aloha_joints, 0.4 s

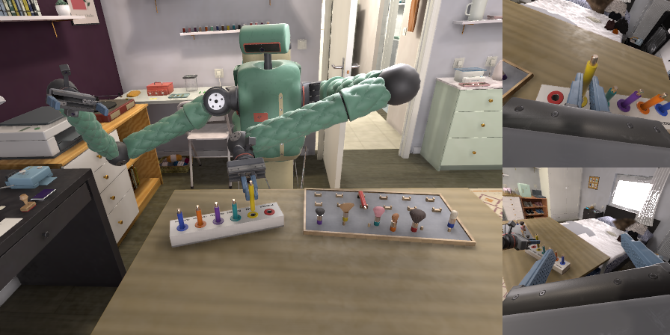R joints 18 65 25 113 110 -57 137, 665 -549 351, 74 67 -7, 64 -67 37, 110. L joints 108 16 -110 116 -145 96 115, 764 -90 107, 92 15 -36, 16 -99 0, 12. Torso joints 451. Base. Camera 1467 -63 555, -89 -3 -46, -1 100 -5
[1.890, 0.273, -1.911, 2.033, -2.530, 1.679, 2.003, 0.11, 0.313, 1.128, 0.437, 1.965, 1.927, -0.999, 2.397, 1.00, 0.451, 0.000, 0.000, 0.000]

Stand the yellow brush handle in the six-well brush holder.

[1.888, 0.268, -1.915, 2.031, -2.535, 1.682, 2.009, 0.00, 0.314, 1.129, 0.436, 1.964, 1.928, -0.999, 2.397, 1.00, 0.450, 0.000, 0.000, -0.001]
